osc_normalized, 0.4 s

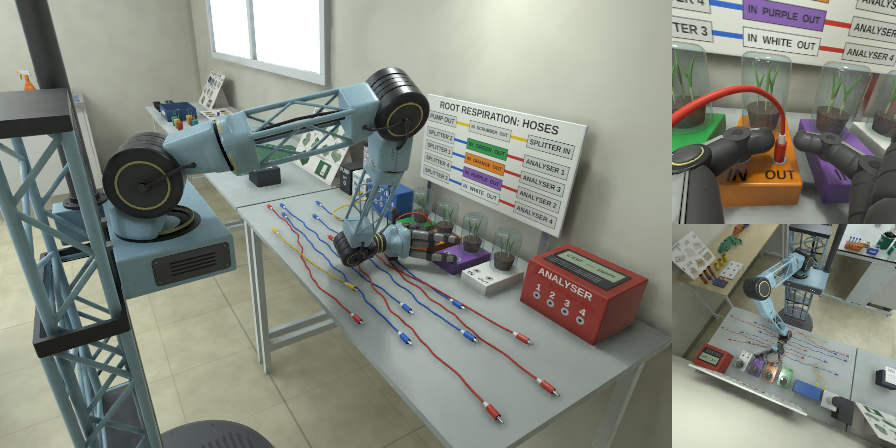R 824 19 70, 99 -12 -3, -11 -99 7, 19, tips 0 -22 158, 30 124 157, 0 20 160, -30 122 159. Base. Camera -22 -839 659, 46 78 -43, 86 -51 0

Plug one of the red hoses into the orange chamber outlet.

[-0.067, 0.010, 0.007, 0.000, 0.000, 0.000, 0.72, 0.000, -0.008, -0.009, 0.000, 0.000, 0.000, 0.000, 0.009, 0.001, 0.000, 0.000, 0.000, 0.000, 0.000, 0.000]
